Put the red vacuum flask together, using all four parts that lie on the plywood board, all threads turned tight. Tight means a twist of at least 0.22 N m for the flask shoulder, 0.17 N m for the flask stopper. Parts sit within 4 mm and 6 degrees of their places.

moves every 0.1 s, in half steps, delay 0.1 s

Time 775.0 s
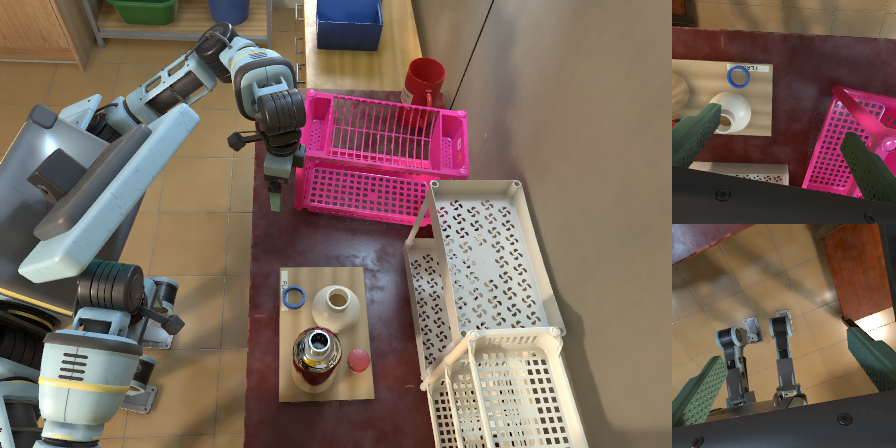C558 R435729325501600500488500401110e422697253 L490718405501600499512501599110e456690470

hold
R500496500e508504503 L500496500
R500488500e521512505 L498486499e511508498
R498476499e528512510 L498476499e517510493
R500466500e528504512 L500466500e513498492
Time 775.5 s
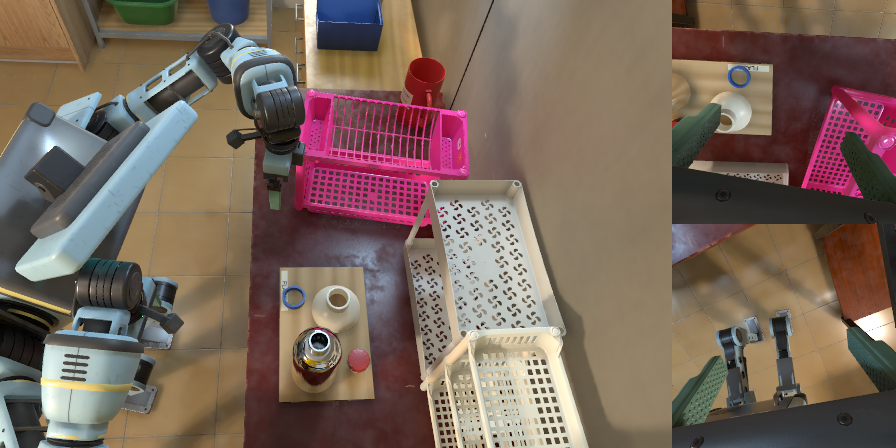C558 R435726325501600500488500401110e425699254 L490715405501600499512501599110e458691469

R499456502e524494515 L500454500e510486491
R499446502501500498500e523486519 L498446499501500498500e506478487
R500452500e518484515 L500454500e503474491
R500456500e509476510 L500456500e498464495
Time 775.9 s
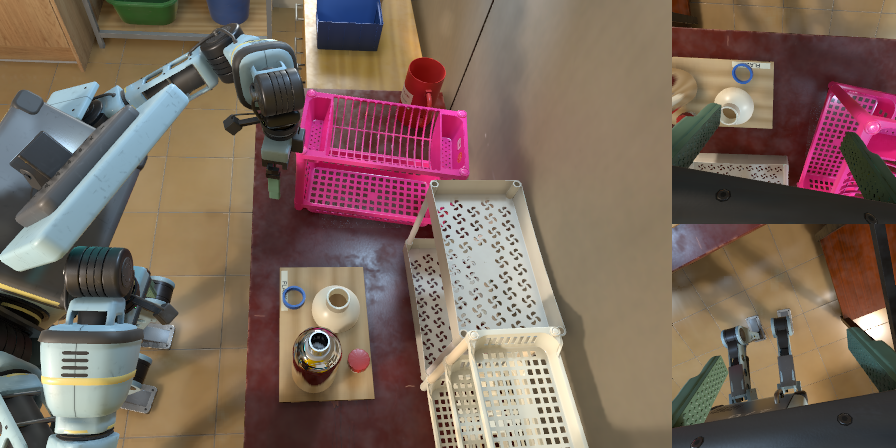C558 R435715325502600501488501401110e430697257 L490704405502600499512500599110e459686467

R500456500e500464506 L500454500e495456496
R500456500e495456502 L500454500e492456497
R500458500e493456502 L500458500e492456497
R500458500e493458502 L500458500e492458497
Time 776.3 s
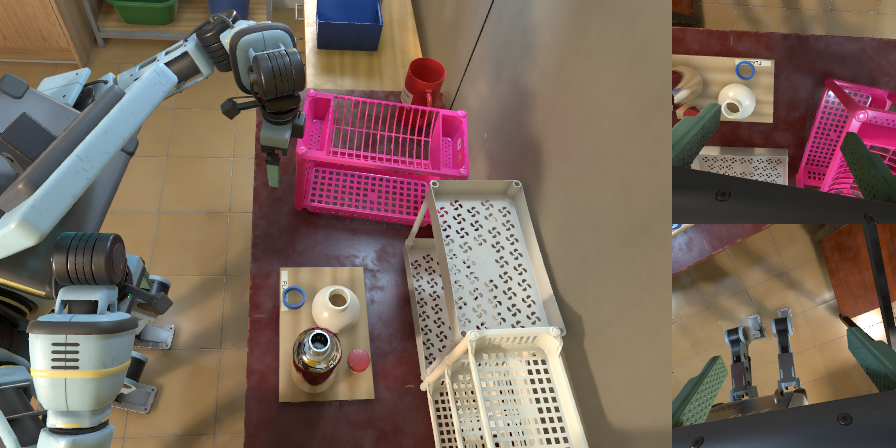C558 R435707325502600501488501401110e430691258 L489695405502600499512500599110e458679466

R500460500e493460502 L500460500e494462498
R500460500e493460502 L500460500e494462498
R500460500e493458502 L500460500e494460498
R500458500e493456502 L500458500e494458498
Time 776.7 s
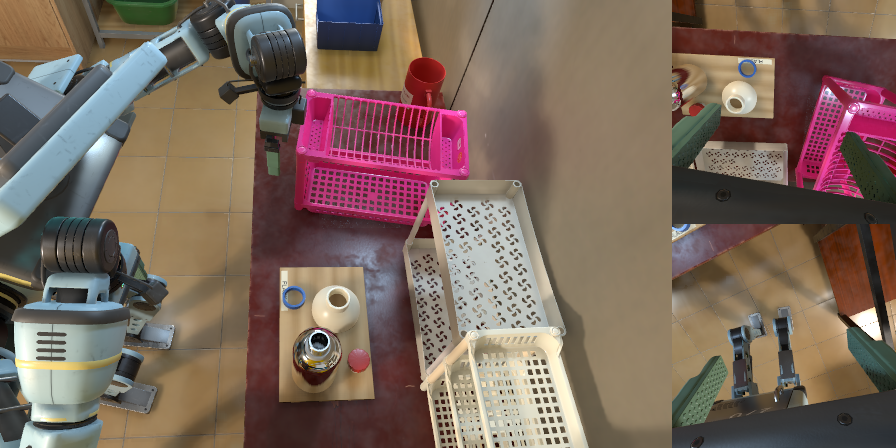C558 R435697325502600501488501401110e428679258 L489685405501600499512500599110e457668465

R500458500e491456501 L500458500e494456498
R500456500e491454501 L500456500e492456497
R500456500e491456501 L500456500e492458497
R500462500e491460501 L500462500e492460497
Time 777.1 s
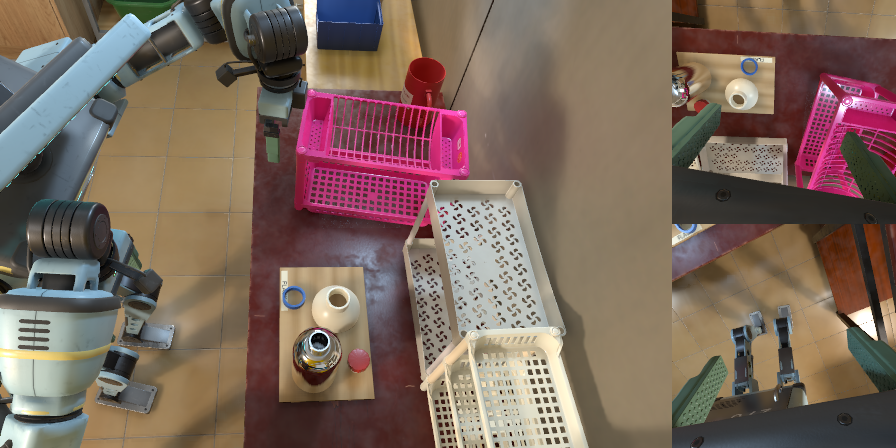C558 R435687325502600501488501401110e426670259 L489676405502600499512500599110e455658464

R502474501e490466499 L503476499e494468500
R503486499e492478497 L504490499499500502500e497480501
R503496499499500502500 L502500501
L502502501
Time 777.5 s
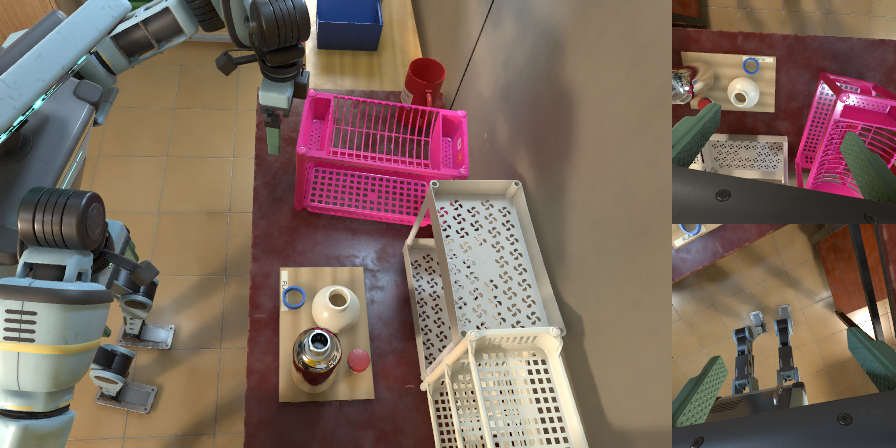C558 R435683325501600500488501401110e424665258 L490672405501600499512501599110e454653464

hold
hold
R498498499
hold
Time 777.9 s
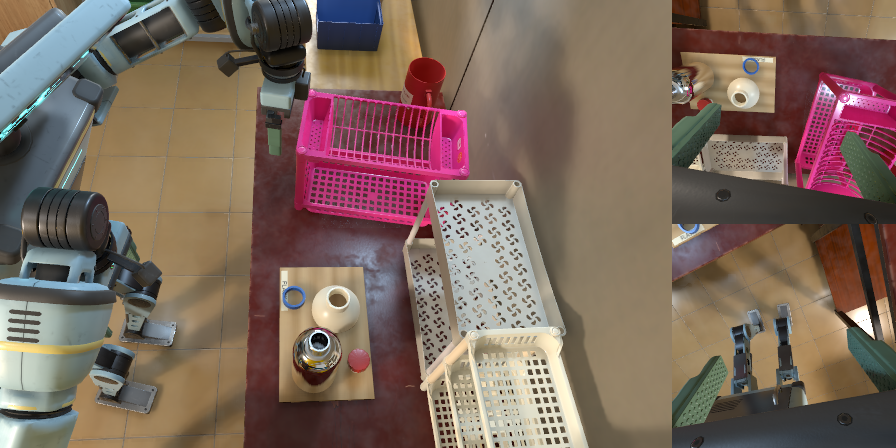C558 R435684325501600500488500401110e424665258 L490673405501600499512501599110e455653464

B501503498
B503507496
B506512494
B508516492
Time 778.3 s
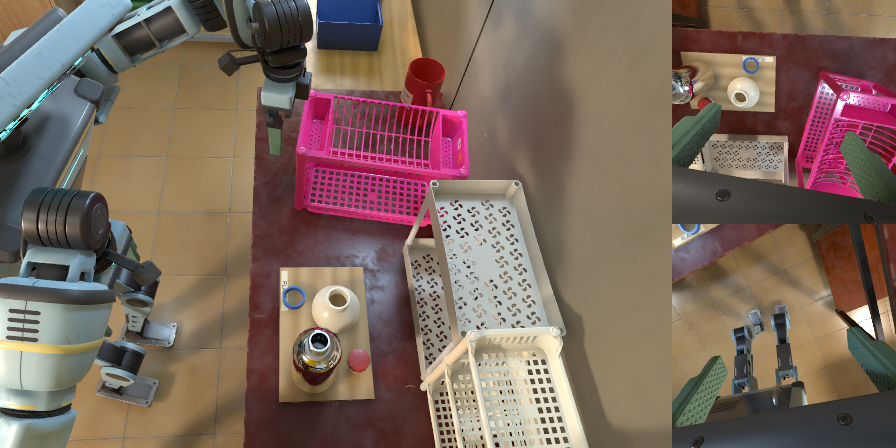C558 R436684327501600500487500401110e425665260 L492672406501600499513501599110e457653466

B509520490
B510523487
B512527485
B514530484
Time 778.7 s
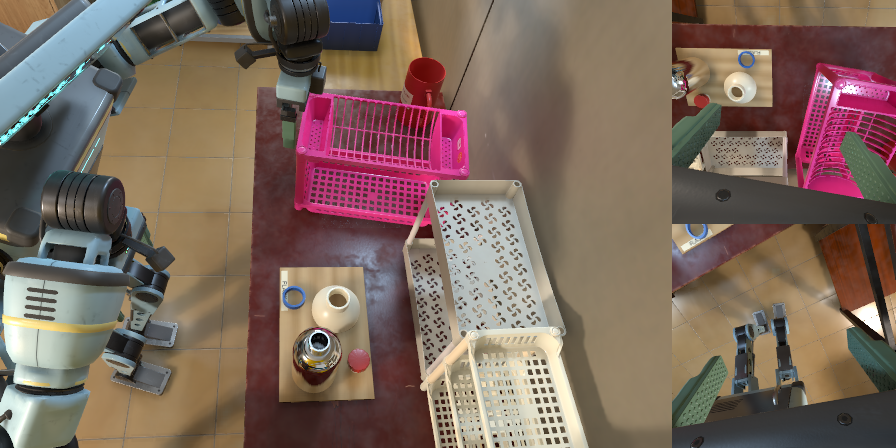C558 R439684333501600500483500401110e426665267 L498672410501600499517501599110e466653471

B515532483
B516534482
L500500500 B517535481
B518536480
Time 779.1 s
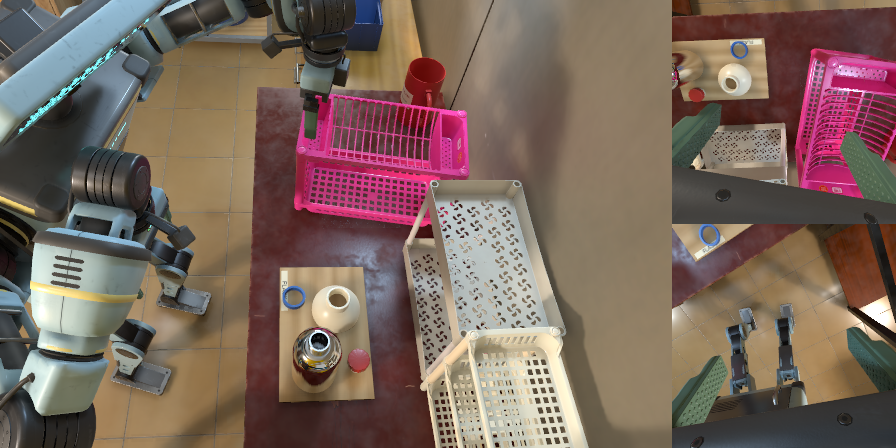C558 R446684343501600500478500403110e428665277 L509673417501600499522501597110e479653479

B518537480
B518538480
B517537480
B517536480
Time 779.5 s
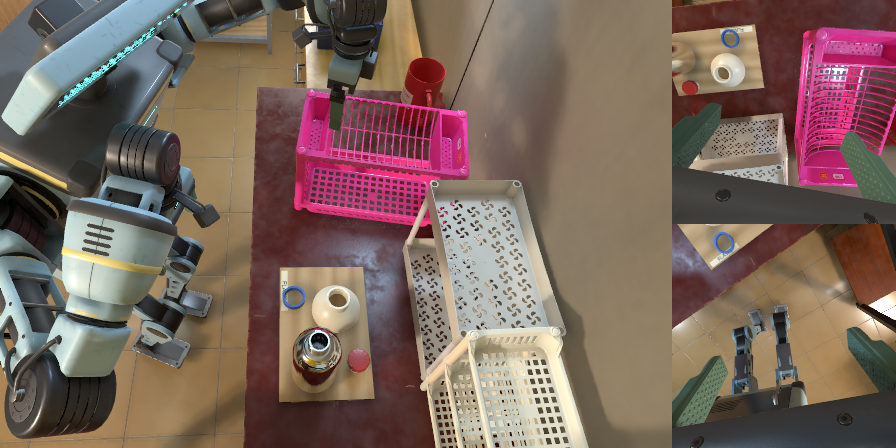C558 R453684352501600500473500404110e431665286 L519673422500600499527501596110e491653485

B516535481
B515533483
B514530484
B513527485
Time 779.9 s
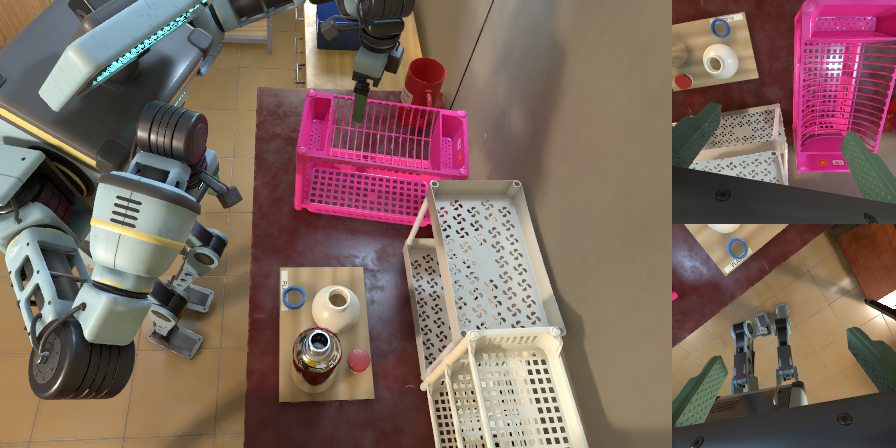C558 R460684361501600500467500406110e435665296 L530673427500600499533501594110e506653491

B511524487
B510521489
B508517491
B506513493
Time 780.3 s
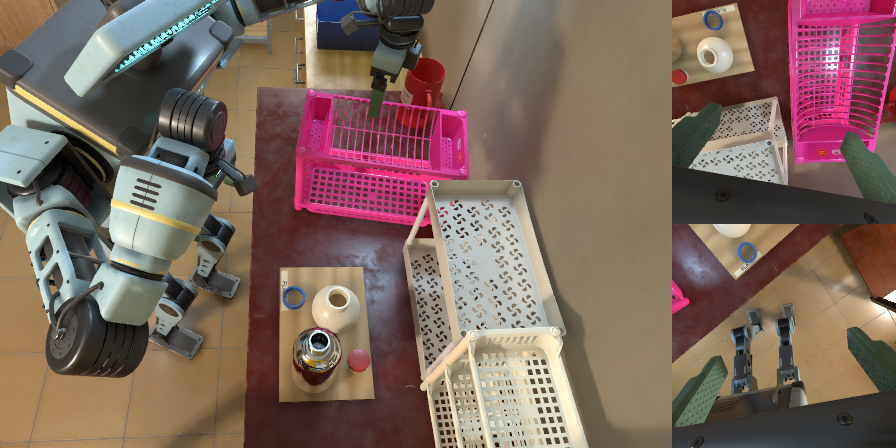C558 R465683367501600500463500407110e438665304 L539673430500600499537501593110e519653496

B504508496
hold
hold
hold
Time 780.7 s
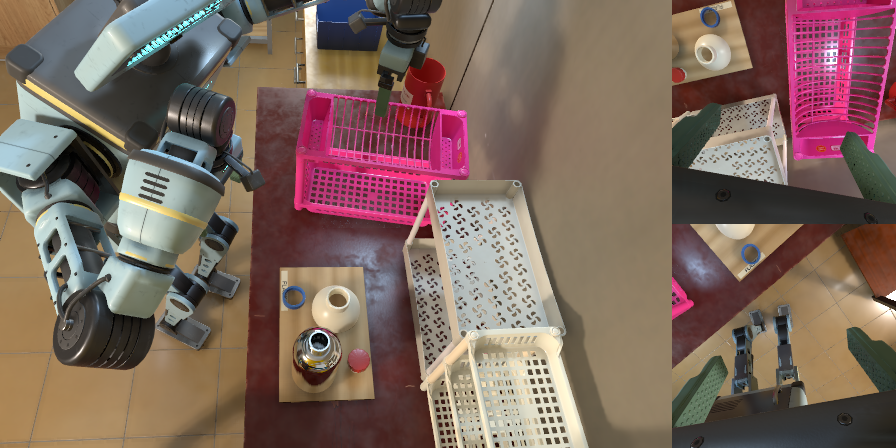C558 R467684368501600500463500407110e439665306 L540673431500600499537501593110e521653497

hold
hold
hold
hold
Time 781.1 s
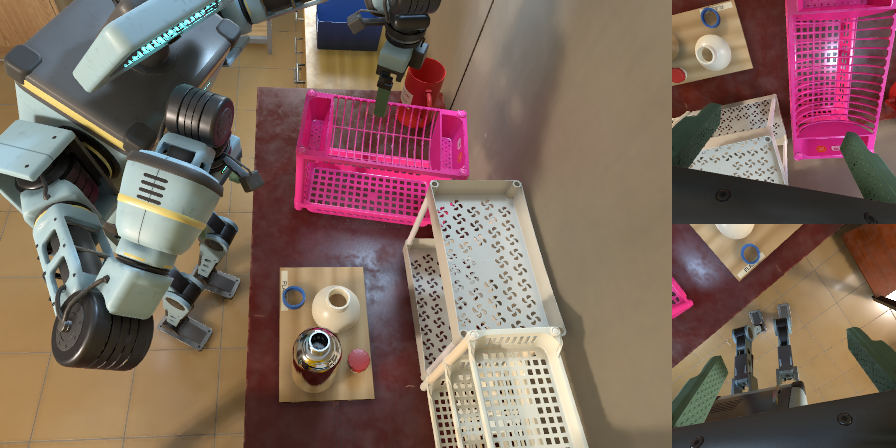C558 R466683368501600500463500407110e439665306 L540673431500600499537501593110e521653497

hold
L506514519502486501460e496496524
L515530543502472501460e491490552
L526544566500458500460e483484574
L529556580500446500460e481496585
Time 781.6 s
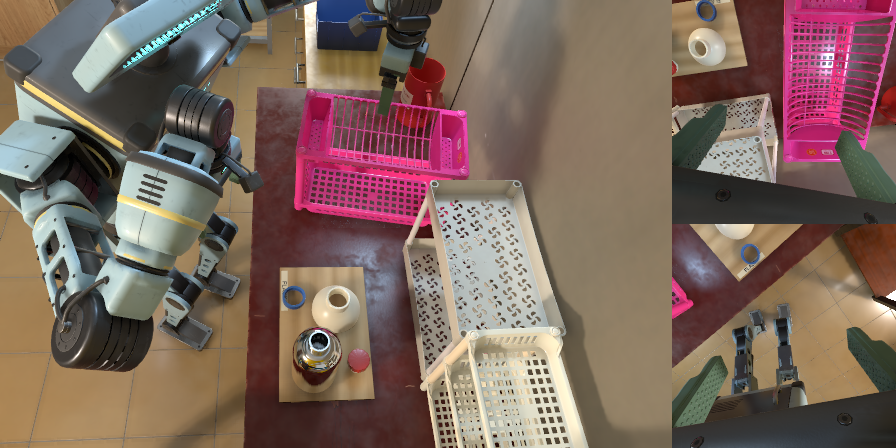C558 R466684367501600500463500407110e439665306 L542677437500600500524500597086e519651506

L531562587500440500460e486516584
L533562588500440500470
L533562588500440500500
L532562590500440500500
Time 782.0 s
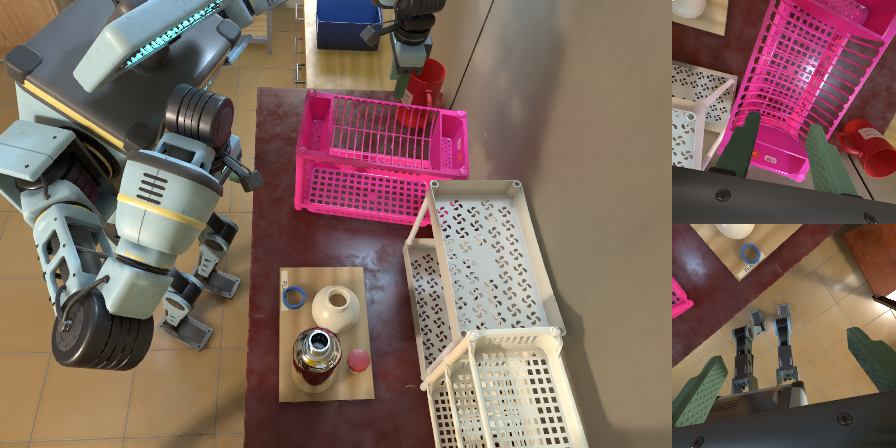C558 R466683367501600500463500407110e439665306 L549690455500600500480500598035e516657524

L532562590500440500500
L532562590502440501500
L531564587503440499500e477530553
L531564587501438498500e473530554
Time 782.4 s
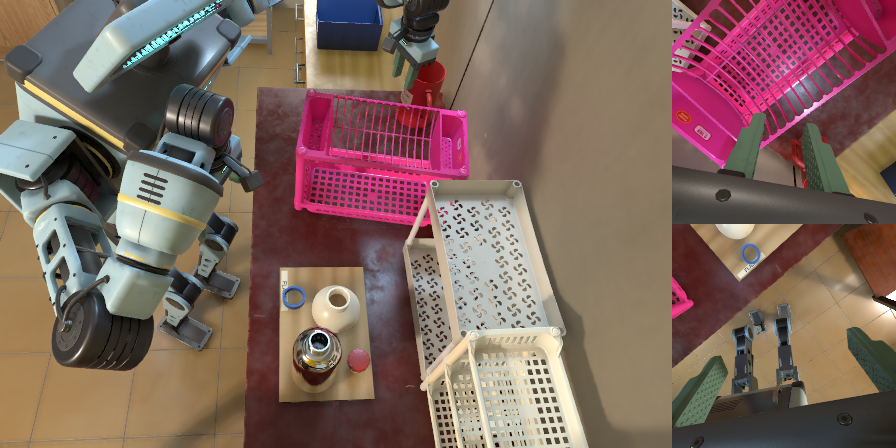C558 R466683368501600500463500407110e439665306 L556704475500600500438500579035e511665537

L533562588501438498500e475532547
L532562590500438500500e477534541
L533562588500438500500e477530536
L531562587500438500500e481530531
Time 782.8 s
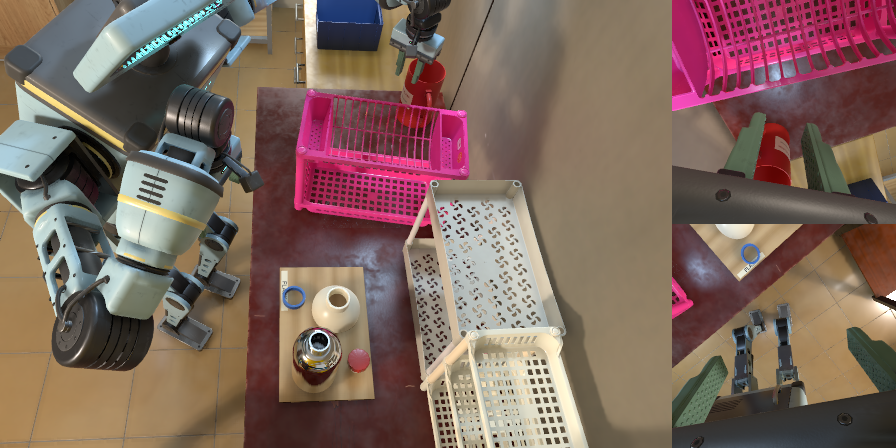C558 R466683367501600500463500407110e439665306 L563718494500600500409500542035e506672547

L531564587503438499500
L531564587503436499500
L531564587501434498500
L531562587501434498500
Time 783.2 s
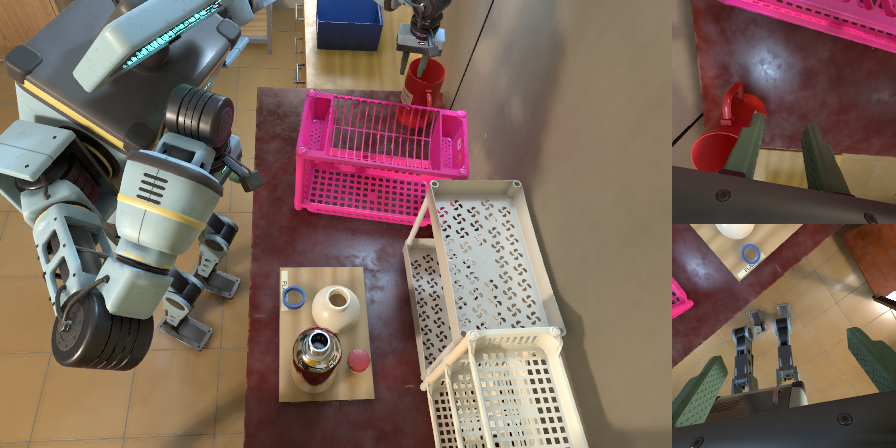C558 R466683367501600500463500407110e439665306 L569730511500600500400500501035e503677550

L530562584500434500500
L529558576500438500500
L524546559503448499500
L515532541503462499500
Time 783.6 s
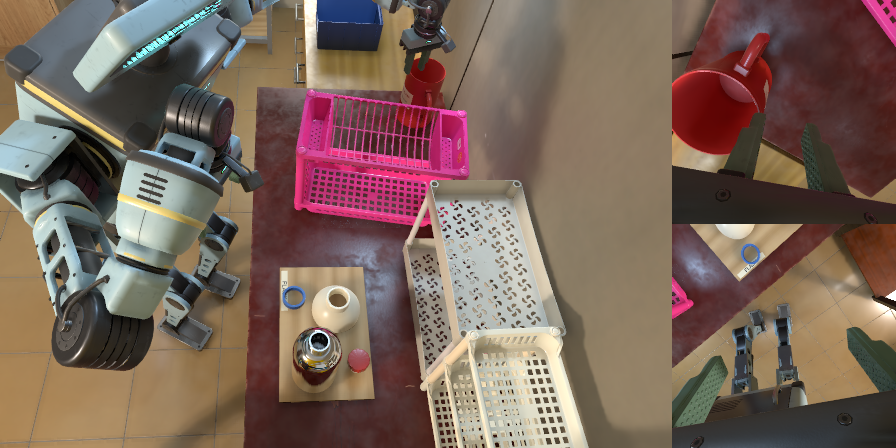C558 R466683368501600500463500407110e439665306 L576745531499600500414499449035e503682551

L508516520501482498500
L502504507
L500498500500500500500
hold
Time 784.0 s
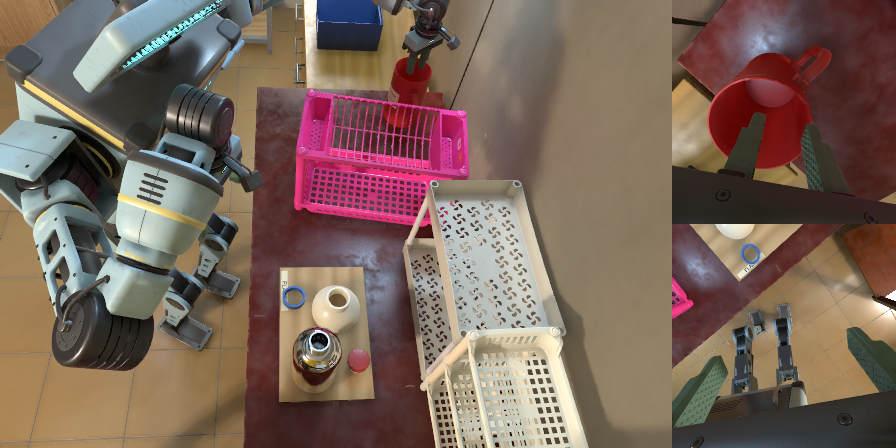C558 R466683367501600500463500407110e439665306 L578748535500600500421500438035e503683551

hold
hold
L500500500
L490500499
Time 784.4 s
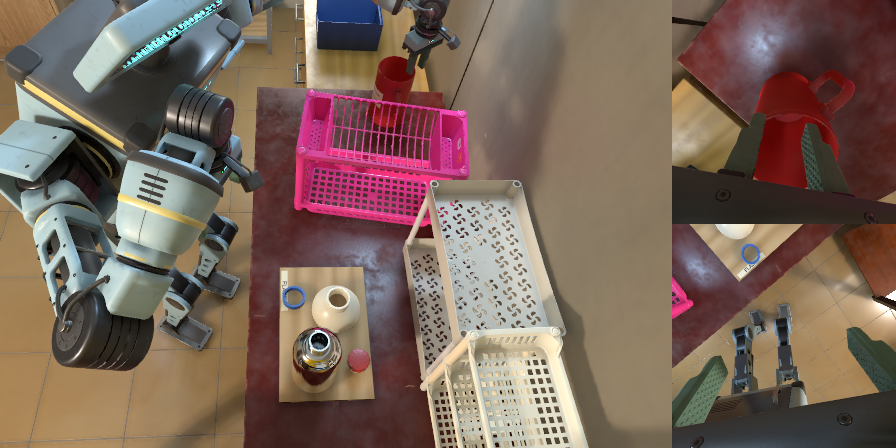C558 R466683367501600500463500407110e439665306 L578748535500600500421500438035e503683551

L467500497
L441500499
L418500497
L417500496
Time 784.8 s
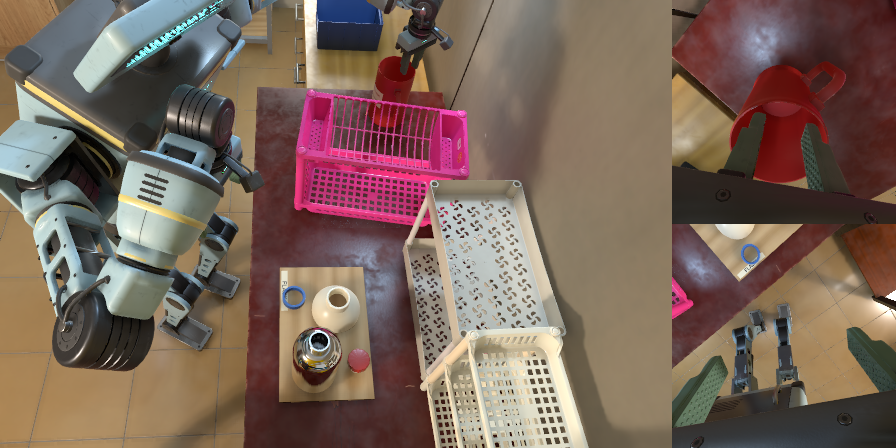C558 R467684367501600500463500407110e439665306 L569748534500600500421500438035e494684559

L432500495
L456500498
L482500498
L496500499
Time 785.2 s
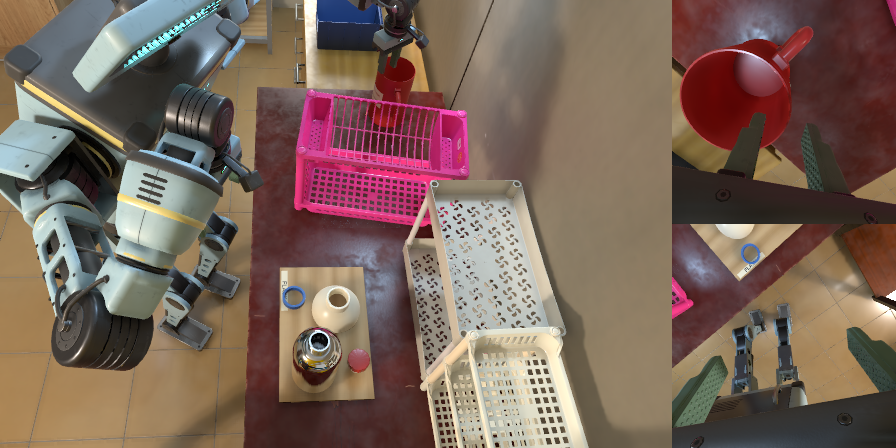C558 R466683368501600500463500407110e439665306 L556748534500600500421500438035e486686564

hold
hold
L498520499
L499540497
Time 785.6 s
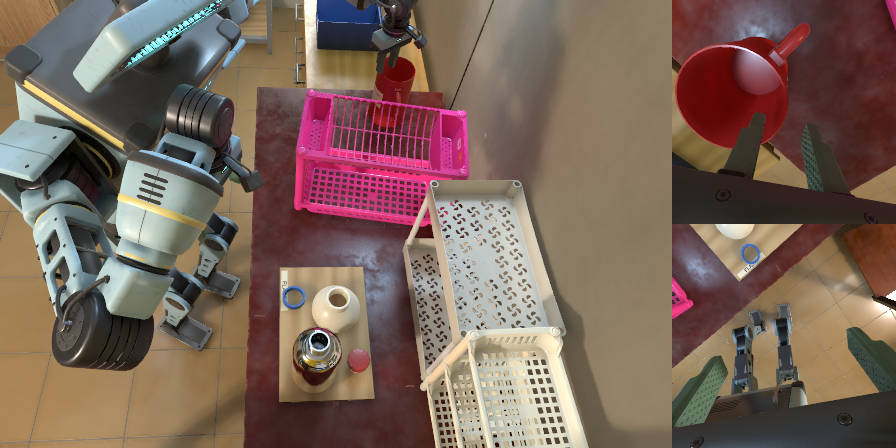C558 R466683367501600500463500407110e439665306 L556749533500600500421500438035e486686564

L499550497
L500548500
L500540500
L500530500
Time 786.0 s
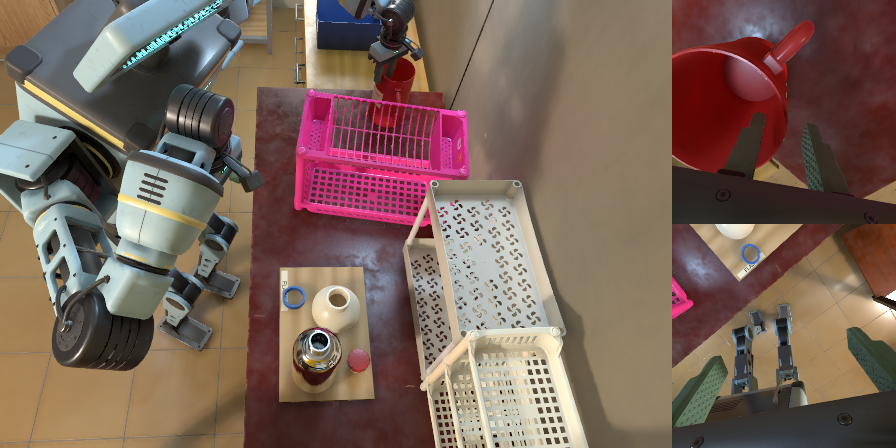C558 R466683367501600500463500407110e439665306 L556759533500600500421500438035e488687563

L500518500
hold
hold
L500500500500500500466
hold
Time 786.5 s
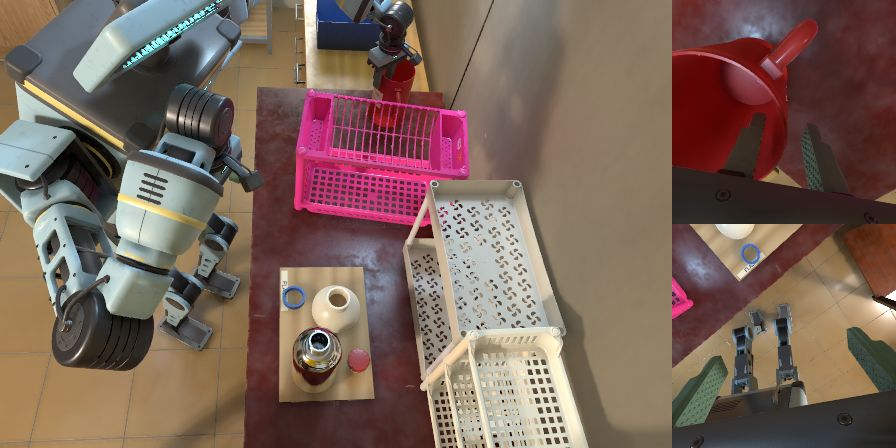C558 R466683367501600500463500407110e439665306 L556762533500600500421500438035e488687563

hold
hold
hold
hold
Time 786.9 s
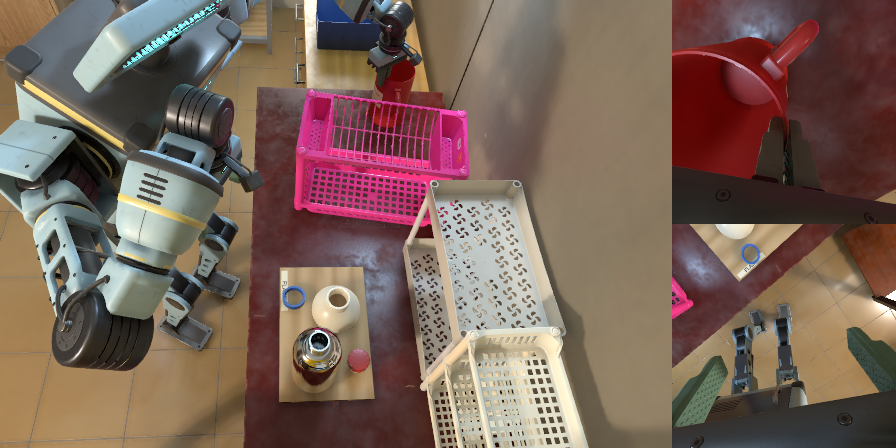C558 R466683367501600500463500407110e439665306 L556762533500600500421500438004e488687563

L500498500
L500488500
L500476500
L500470500
L500464500501498498500
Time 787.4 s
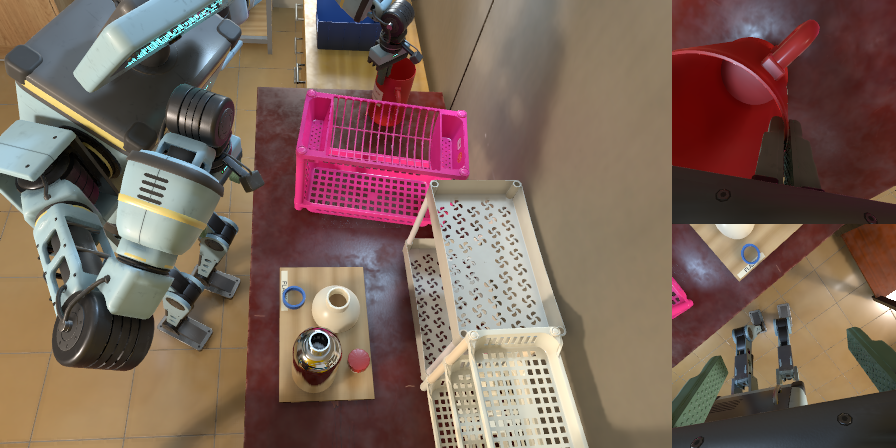C558 R467683368501600500463500407110e439665306 L556759533499600500421500438004e487687564

L500444500501492498500
L501422498500488500500
L501404498500486500500
L503392499501486498500
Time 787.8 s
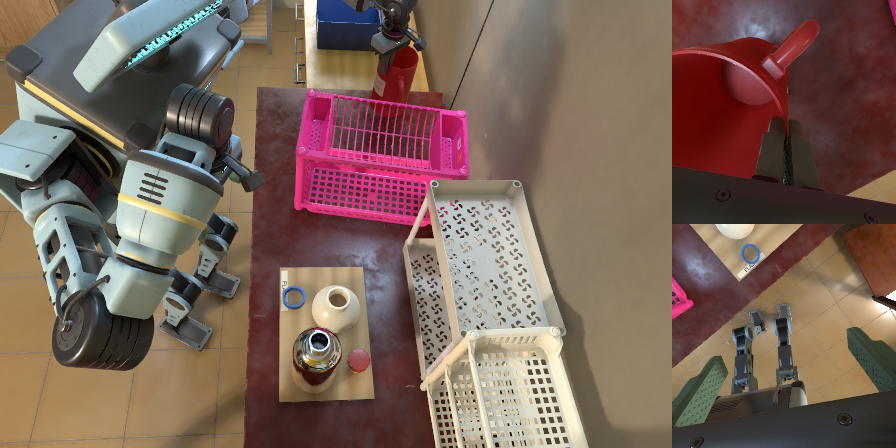C558 R466683368501600500463500407110e439665306 L556745533499600500425500433004e486685565

L502388501501484498500
L501388498500484500500
L499390496500482500500e514474490
L499390489500482500500
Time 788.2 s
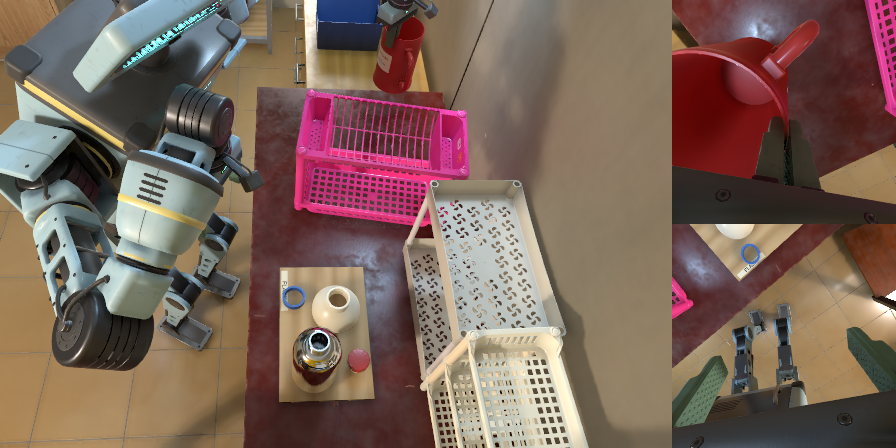C558 R466684368501600500463500407110e439665306 L556721533500600500434500425004e488682563

L496390480501480498500
L492398470501478498500
L490412461501478498500
L488432456500480500500e514454479
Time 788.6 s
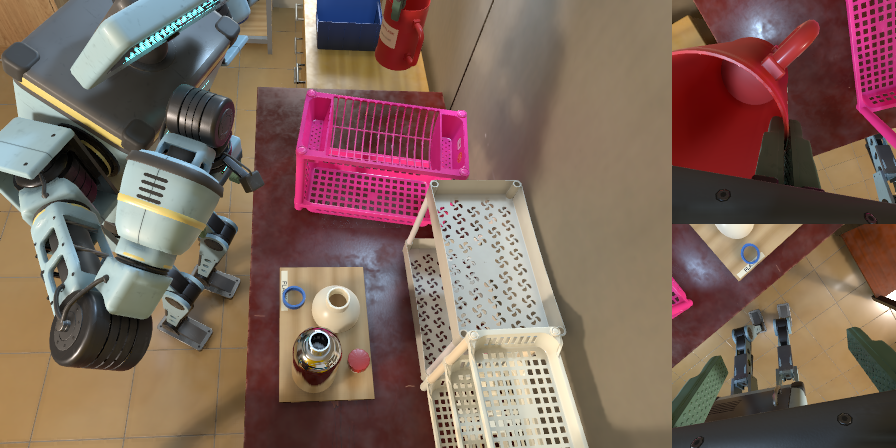C558 R466684367501600500463500407110e439665305 L555700529500600500445500416004e492677560

L485440450500480500500e504438482
L479436433501476498500e505438479
L471434412501470496500e512440472
L470456398501470498500e517452468
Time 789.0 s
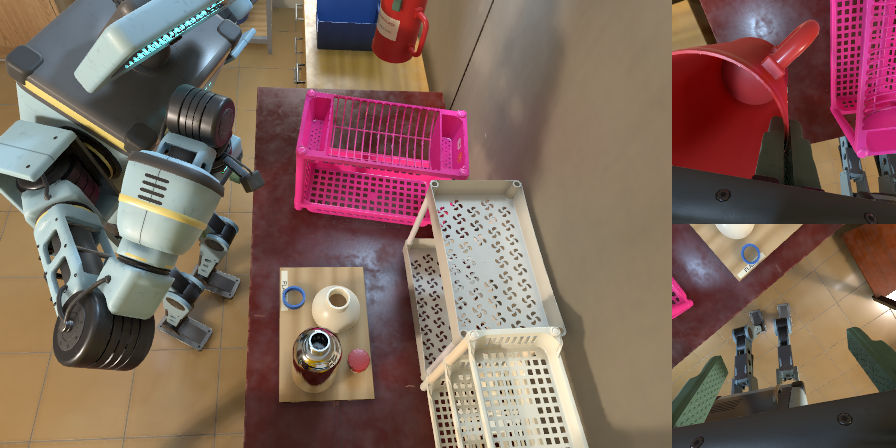C558 R467684368501600500463500407110e439665306 L551687518500600500459500409004e494666556

L470474397500472500500
L468484396500474500500
L466488395501474498500
L463490394501474498500e520458454
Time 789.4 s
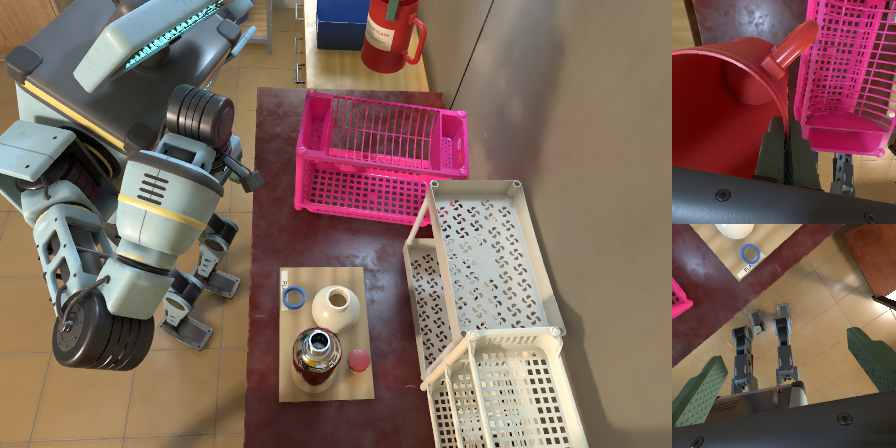C558 R467684368501600500463500407110e439665306 L545680495500600500480500402004e499657548

L460490395500474500500e518454449
L459490397500474500500e516456446
L457490398500472500500e517456440
L455488398501472498500e522466436
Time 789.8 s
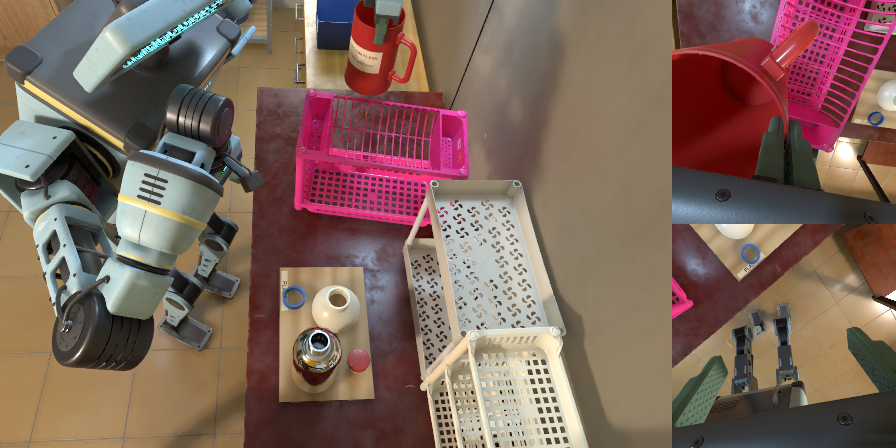C558 R466683367501600500463500407110e439665306 L535678470500600500502500400004e504645534

L452490399501474498500e524474432
L450492400500474500500e516470429
L447490403500474500500e504460427
L444488404501474498500e507468424
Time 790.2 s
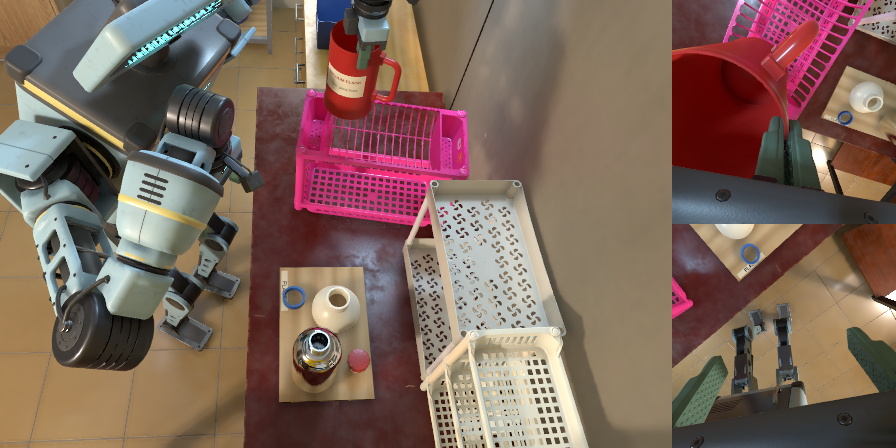C558 R467684367501600500463500407110e439665306 L526676451500600500520500402004e507641523

L442490406501474498500e509478420
L441496408500474500500
L443506408500474500500e504484417
L442520410498474499500e505494417
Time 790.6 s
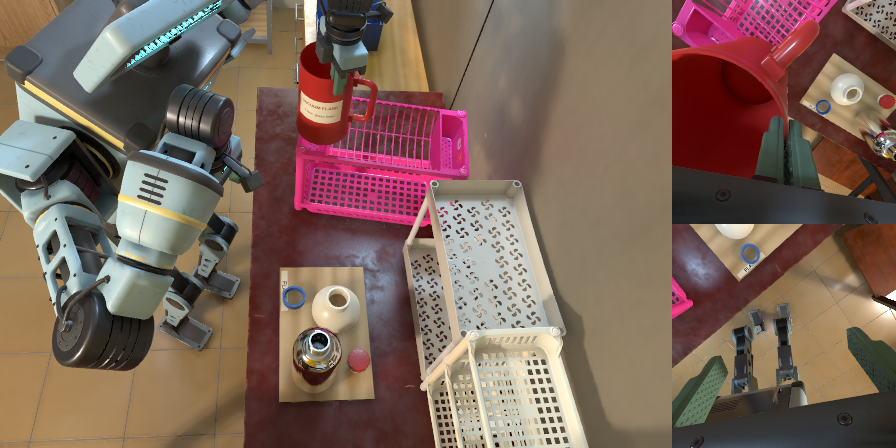C558 R466684367501600500463500407110e439665306 L513675430500600500539501408004e508634505

L444542417500476500500
L453564429502480501500
L463578443500484500500
L474594459500488500500
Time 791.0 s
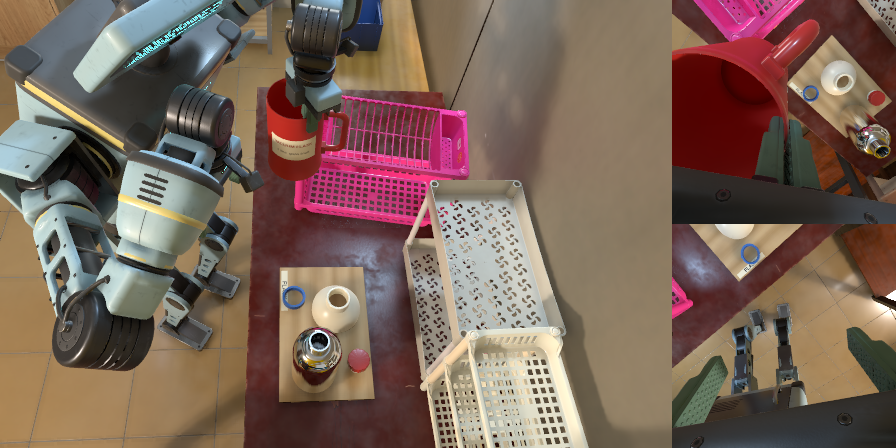C558 R466683367501600500463500407110e439665306 L502683412500600500555500416004e509633488

L483604475500492500500
L491608489
L498610495
L500610500
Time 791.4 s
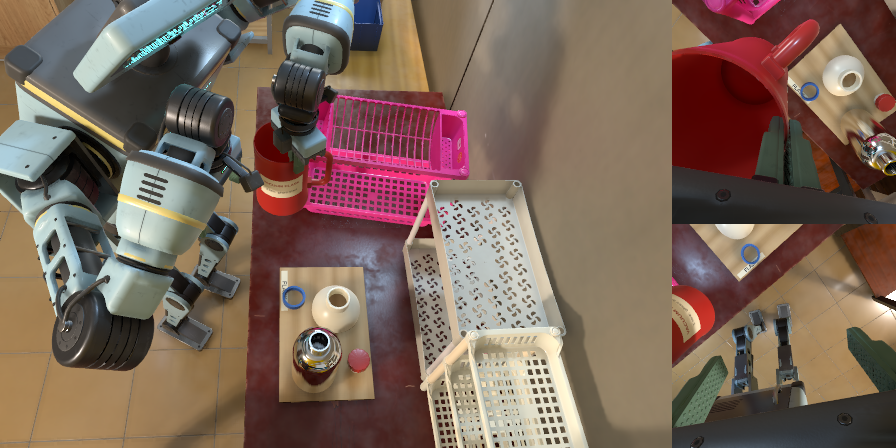C558 R466683367501600500463500407110e439665306 L497705405500600499560499420004e513640480

L499610502
L499610502e516542472
L499608502e513542469
L499608502503500499500
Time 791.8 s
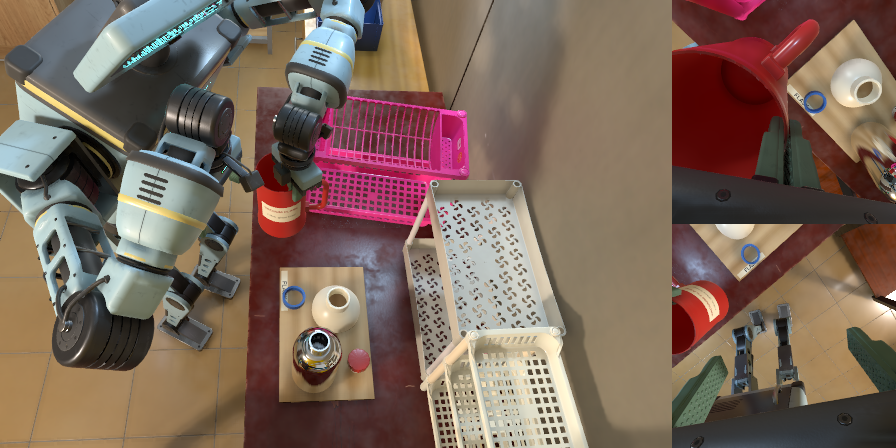C558 R466683367501600500463500407110e439665306 L497730405500600499560500420004e517649475

L499602502
L500582500
L500558500
L499528502
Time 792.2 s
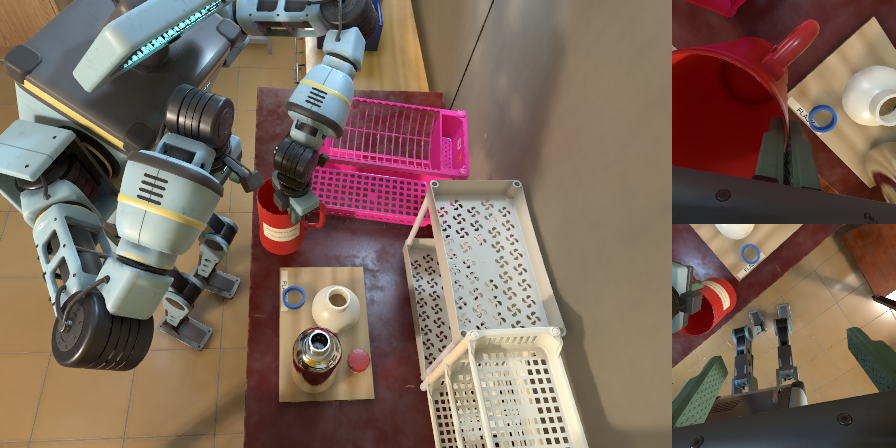C558 R467684367501600500463500407110e439665306 L497753405500600500560500420004e520661467

L499506502
hold
hold
L500512500
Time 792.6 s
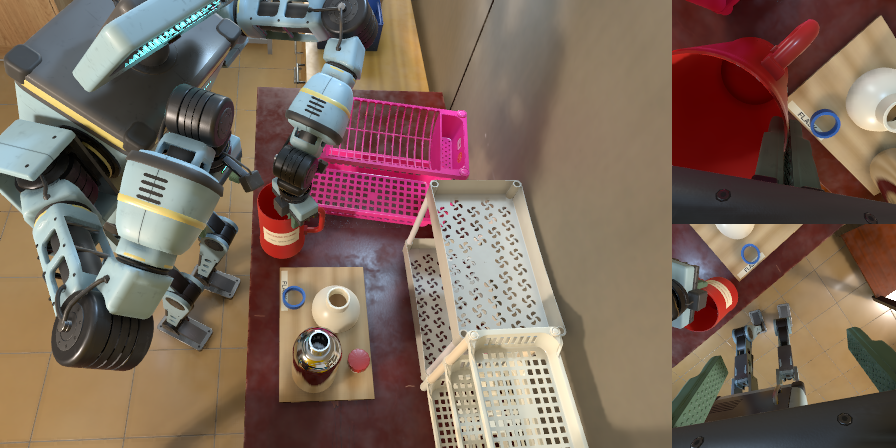C558 R466683367501600500463500407110e439665306 L497755405500600500560500420004e520662467

L500524500
L500524500
L500516500
L500514500
